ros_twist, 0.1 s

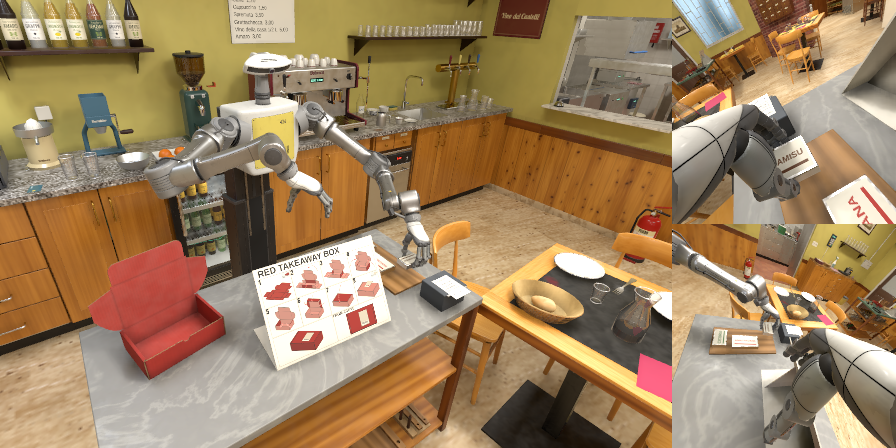R 601 -241 1163, -16 9 -98, 70 71 -5, 104, tips 9 -10 133, 25 112 135, 7 113 135, -11 113 131. L 791 119 889, -5 -20 -98, -97 24 0, 52, tips 12 -13 134, 25 -80 136, 6 -81 135, -11 -81 131. Base. Camera 1423 -982 1723, -60 64 -49, 72 70 3

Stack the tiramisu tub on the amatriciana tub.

right_twist: {linear: {x: 0.000, y: 0.000, z: 0.000}, angular: {x: 0.00, y: 0.00, z: 0.00}}
right_gripper: {position: 0.104}
right_thumb: {thumb_x: 0.000, thumb_y: 0.000, thumb_z: 0.000}
right_index: {index_x: 0.000, index_y: 0.000, index_z: 0.000}
right_middle: {middle_x: 0.000, middle_y: 0.000, middle_z: 0.000}
right_ring: {ring_x: 0.000, ring_y: 0.000, ring_z: 0.000}
left_twist: {linear: {x: -0.048, y: -0.015, z: -0.001}, angular: {x: 0.00, y: 0.00, z: -0.53}}
left_gripper: {position: 0.037}
left_thumb: {thumb_x: 0.000, thumb_y: 0.000, thumb_z: 0.000}
left_index: {index_x: 0.000, index_y: 0.000, index_z: 0.000}
left_middle: {middle_x: 0.000, middle_y: 0.000, middle_z: 0.000}
left_ring: {ring_x: 0.000, ring_y: 0.000, ring_z: 0.000}
cmd_vel: {linear: {x: 0.000, y: 0.000}, angular: {z: 0.00}}
